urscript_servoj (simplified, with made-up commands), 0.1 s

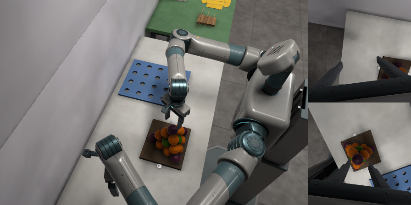R joints 95 -4 -80 108 98 -97 47, 393 148 1029, 0 0 -100, 92 -40 0, 67. L joints 106 75 -88 106 -81 106 -124, 502 505 1072, 0 0 -100, 41 -91 0, 128. Torso joints 681. Camera 244 782 2079, 21 -54 -81, -92 -40 2
right: servoj([1.6647, -0.0765, -1.3959, 1.8886, 1.7097, -1.6974, 0.8211])
right: rq_move(122)
left: servoj([1.8533, 1.3071, -1.5325, 1.8414, -1.4147, 1.8493, -2.1587])
left: rq_move(0)
set_torso([0.681])

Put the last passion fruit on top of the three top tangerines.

right: servoj([1.7216, 0.0446, -1.3665, 1.9050, 1.7842, -1.7147, 0.7303])
left: servoj([1.8530, 1.3051, -1.5328, 1.8406, -1.4149, 1.8494, -2.1576])
